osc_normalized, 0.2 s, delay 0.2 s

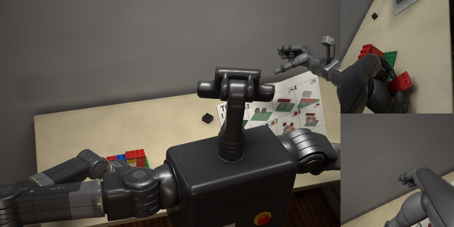R 369 -335 384, 51 74 -43, 82 -57 -1, 96, tips 15 -12 123, 21 106 124, 4 106 125, -13 107 122, -28 104 102. L 305 206 31, -1 -1 -100, -50 86 0, 16, tips 18 -25 106, 17 -68 107, 6 -45 63, -10 -42 56, -22 -41 51. Base. Camera -701 433 1297, 69 -26 -67, -33 -94 3

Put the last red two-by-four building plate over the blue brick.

[0.000, 0.000, 0.000, 0.000, 0.000, 0.000, -1.00, 0.000, 0.000, 0.000, 0.000, 0.000, 0.000, 0.000, 0.000, 0.000, 0.000, 0.000, 0.000, 0.000, 0.000, 0.000, 0.052, 0.000, 0.095, -0.009, 0.012, 0.218, 0.98, 0.000, 0.000, 0.000, 0.000, 0.000, 0.000, 0.000, 0.000, 0.000, 0.000, 0.000, 0.000, 0.000, 0.000, 0.000, 0.000, 0.000, 0.000]
